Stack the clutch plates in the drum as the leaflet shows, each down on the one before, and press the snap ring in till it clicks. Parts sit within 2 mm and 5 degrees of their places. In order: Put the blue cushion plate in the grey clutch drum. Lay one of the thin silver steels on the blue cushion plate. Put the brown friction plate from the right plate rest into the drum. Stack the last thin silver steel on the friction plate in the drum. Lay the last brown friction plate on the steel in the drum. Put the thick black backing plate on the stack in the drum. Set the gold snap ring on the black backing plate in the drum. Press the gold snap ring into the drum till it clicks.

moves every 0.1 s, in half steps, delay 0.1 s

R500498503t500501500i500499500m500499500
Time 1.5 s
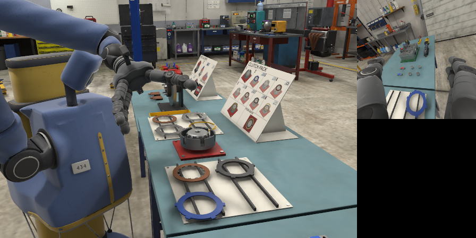C519 R489550416549529418415538463152t500408677i515590678m485590678e359487441

R503502503504498502500t500509500i500491500m500491500e495502494
R507510505511496504500t500512500i500488500m500488500e487504490
R512518505518492506500t500511500i500489500m500489500e481512471
R516526507526488509500t500503501i500499500m500499500e479524444
R521532506533486511500t500512503i500491502m500491502e483532428
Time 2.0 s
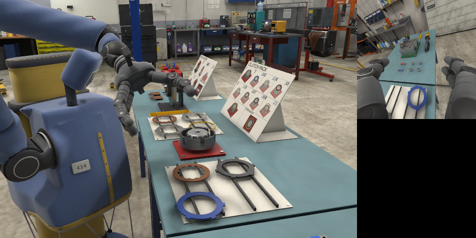C519 R492555417551541425415539464135t500420677i515578679m485578679e356489436

R525534508536486514500t500500499i500498499m500498499e489536425
R528536508534486516500t500500498
R529536510534486516500t500497498i500501499m500501499
R528538508534486516500t500514502i500490502m500490502
R528540508533486517500t500501500i500501500m500501500
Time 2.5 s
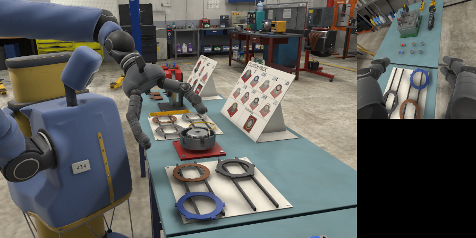C519 R499565419551568448414538466127t500425677i515574679m485574679e357498419

R529542507531486518500
R531544508531486521500e535530455
R531548508528486524500
R531550508526486525500i500501500m500501500
R529554507526488528500
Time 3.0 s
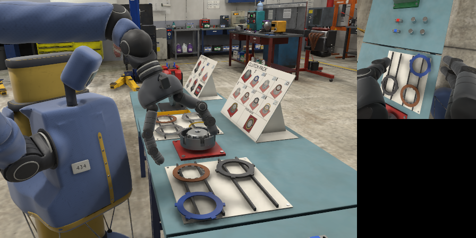C519 R507579421540588475411530464130t500423677i515576678m485576678e368505408

R528556505525490529500
R525560505520490530500e575508505
R522562505517490533500e579502519
R518562506514490532500e589506522
R514564504513490534500
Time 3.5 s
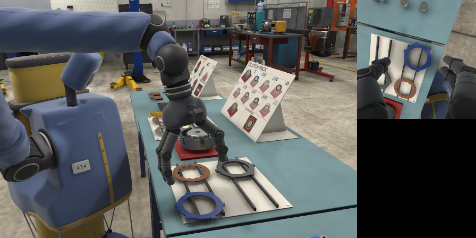C519 R512596422514599495409511460130t500423677i515576678m485576678e389507410

R508560501509492526500
R504552502504496517500
R500534503
R500512503500500503500
hold
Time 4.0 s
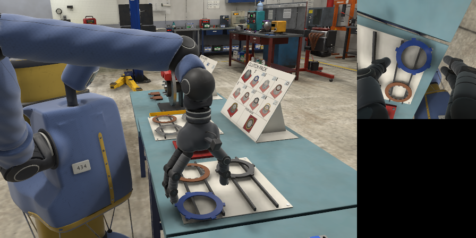C519 R513608422500600500410500457130t500423677i515576678m485576678e401510411

hold
hold
hold
R500498503
hold
R500496506
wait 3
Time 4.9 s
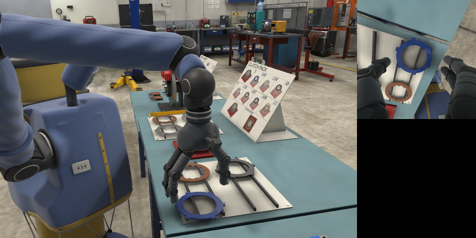C519 R513607423500600500410500457130t500423677i515576678m485576678e401510412

R503520510498500501500
R504540517497500503500
R506552519498498504500
R504548515
R502544509
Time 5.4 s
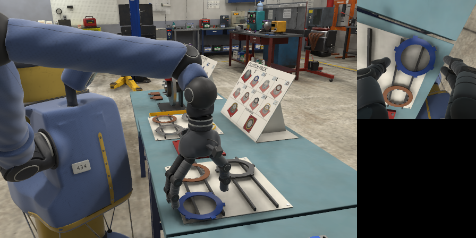C519 R514616425498600499410498456130t500423677i515576678m485576678e406514409

R498532504e508514488
R500516503e505506493
hold
R500504503
Rt500505500i500497500m500497500
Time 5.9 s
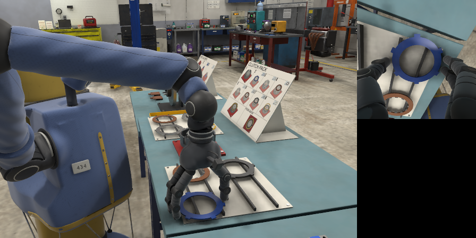C519 R514622426499600499410499456130t500423677i515576678m485576678e406515407

Rt500506500i500496500m500496500
Ri500496500m500496500
Ri500496500m500496500
Ri500496500m500496500
Ri500496500m500496500
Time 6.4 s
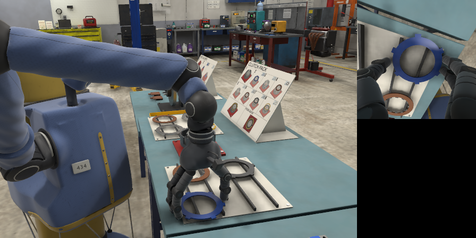C519 R515622426499600500410499456123t500425676i515571678m485571678e406515407

Rt500500501i500495500m500495500
Ri500495500m500495500
Ri500495500m500495500
Ri500495500m500495500
Ri500495500m500495500
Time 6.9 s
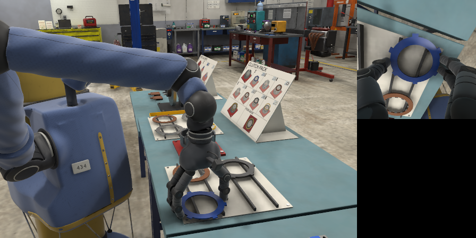C519 R514622426499600500410499456118t500425677i515564678m485565678e405515407

Ri500495500m500495500
Rt500505500i500499500m500499500
Rt500510501i500497501m500497501
Rt500514501i500494500m500494500
Rt500514502i500492501m500492501
Rt500515501i500490500m500490500
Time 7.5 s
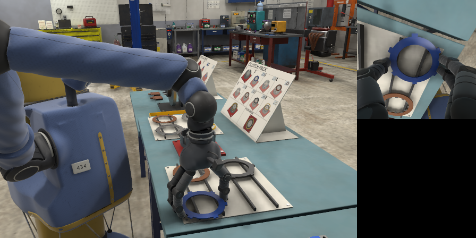C519 R515622426499600500410499456113t500426676i515562678m485562678e406515407

Ri500490500m500490500
Rt500515501
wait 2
R500482503
R498464507
R500450534498504501500
R502448561498506501500
R503458584498508501500
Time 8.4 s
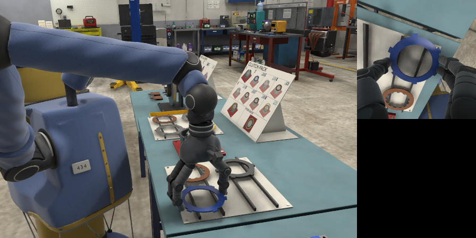C519 R514615430498600499409498458113t500427676i515562678m485563678e406511412

R505470598498510501500
R501476604500510500500
R503474605501510502500e521488534
R501472604501510502500e515476552
R504474604500510500500e510470562
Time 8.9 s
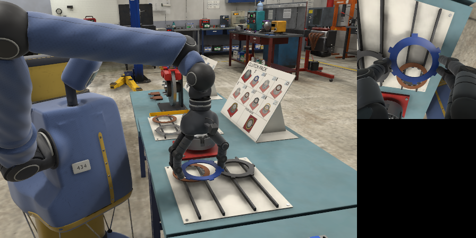C519 R515607455498600499406497466113t500427676i515562678m485563678e411506423

R503474605500510500500e514478551
R501476604502510499500e522488539
R503480602503510500500e527496535
R503484602503510500500
R504490607500508500500
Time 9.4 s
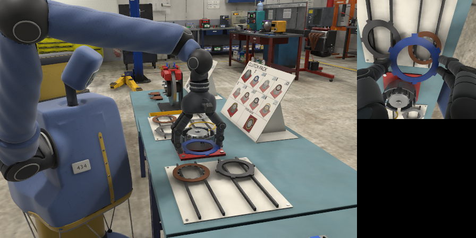C519 R516602483497600499403497475113t500427676i515562678m485563678e416502436

R502494608500508500500
R502496608502508499500
R503498605502508499500
R503502600503506500500
R502506592501506502500
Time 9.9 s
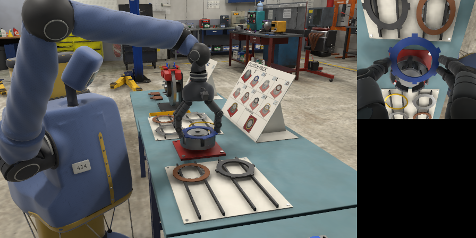C519 R517601510498600499402498483113t500427676i515562678m485563678e427503448

R502510567
R501512544
R500508521502500499500
hold
hold
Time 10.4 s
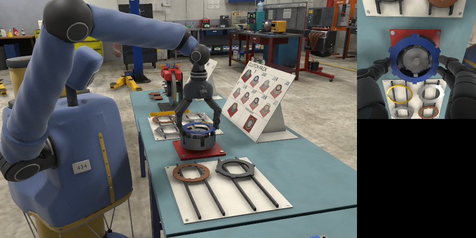C519 R517604523497600499401497485113t500427676i515562678m485563678e432505452

hold
hold
R496506501502500499500e498502486
R492512499503498497500
R493510501
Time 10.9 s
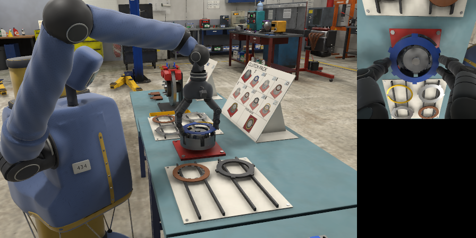C519 R517605523498600500401498484113t500427676i515562678m485563678e432505450

R496506501502500499500t500511501i500493500m500493500
Rt500504501i500498500m500498500
Rt500499500i500501500m500501500
Rt500498500i500502500m500502500
Rt500497500i500503500m500503500
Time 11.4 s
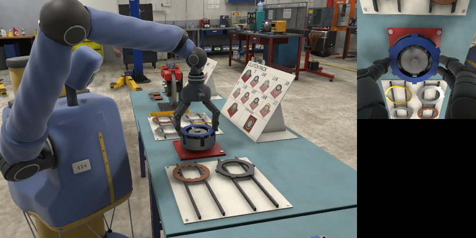C519 R516606523499600501401499484116t500425676i515564678m485564678e432506448

Rt500496500i500504500m500504500
Rt500492500i500513500m500511500
Ri500511500
Ri500507500
Rt500503501
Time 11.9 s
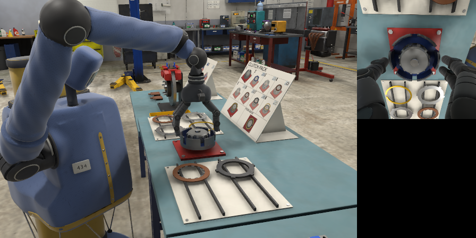C519 R516606523499600501401499484135t500417676i515575678m485574678e432506448

Rt500506501
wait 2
Rt500504500
Rt500504501
Rt500504501
Rt500504501
R498496501
R498484501t500504501
R500472503499500498500t500504501
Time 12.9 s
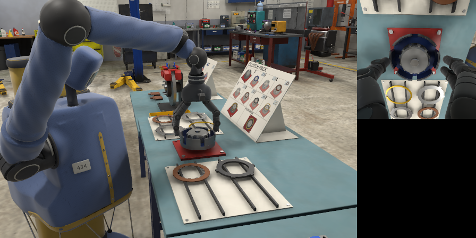C519 R516605523499600501401499484129t500424677i515576678m485575678e431505448

R500466503t500501500
R497470503497500500500t500498500
R498482501
hold
hold
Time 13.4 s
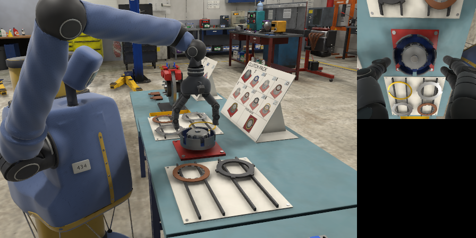C519 R516599523500600500401500484130t500423677i515576678m485575678e428503451

R500498503
B499500501
B495504507
B486512519
B475519533
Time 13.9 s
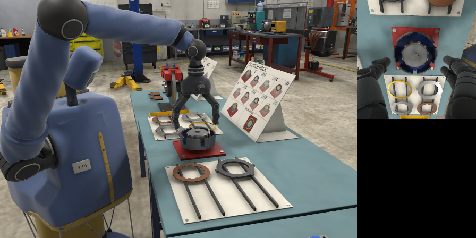C519 R516599529500600501402500482130t500423677i515576678m485575678e430503456

B465525546
B457531556
B451535563
B448537567
B448537567
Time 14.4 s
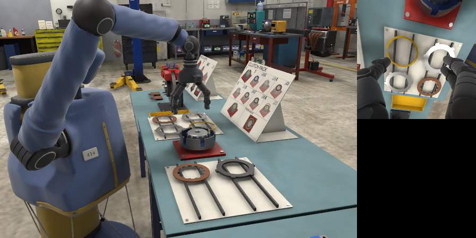C519 R509599584500600500408500462130t500423677i515576678m485575678e441502494

B450535565
B455532559
B462528549
B471521537
B482513524
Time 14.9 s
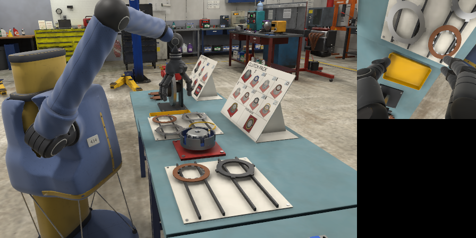C519 R493599634500600499417499444130t500423677i515576678m485575678e443502532

B493506510
hold
hold
hold
hold
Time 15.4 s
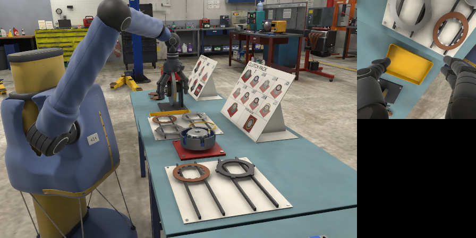C519 R491599638500600500418500443130t500423677i515576678m485575678e443502535

hold
hold
R508504494500508500500
R518508484500516500500
R531516474500526500500
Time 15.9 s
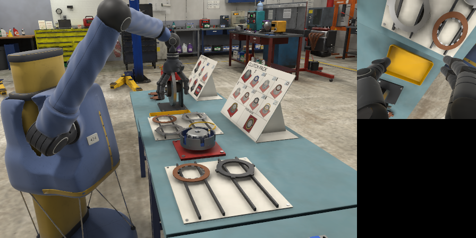C519 R493600636500600500415500448130t500423677i515576678m485575678e445503534

R537520466500532500500
R540524464499536498500
R541522462499538498500e512510480
R541522462499538498500e499500483
R541520462500536497500e506506479
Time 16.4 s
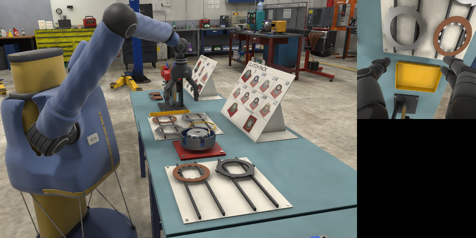C519 R504606626499600500402499478130t500423677i515576678m485575678e449507528

R541522462500536497500e519520476
R543524464500538500500e526526475
R541524465500536500500
R538520468499534498500
R528514474499526498500
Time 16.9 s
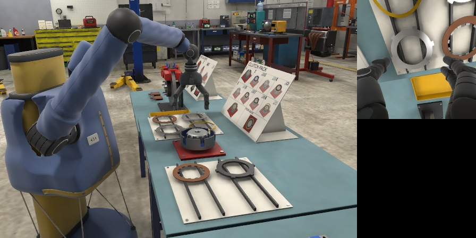C519 R516613616499600500401499512130t500423677i515576678m485575678e455513522

R518508484499516498500
R508502494499508498500
hold
hold
hold
hold
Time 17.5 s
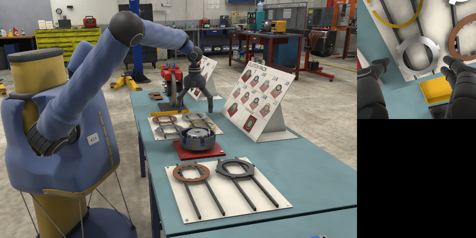C519 R518614613500600500402500519130t500423677i515576678m485575678e456514521

hold
hold
R498500504
hold
R498498504
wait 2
R496516498503500503500
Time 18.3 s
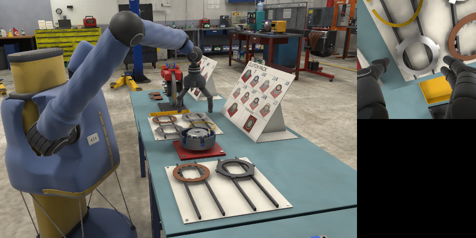C519 R518614614500600500402500519130t500423677i515576678m485575678e456514521

R492532496502500506500
R495538497
R496530501
R497518503
hold
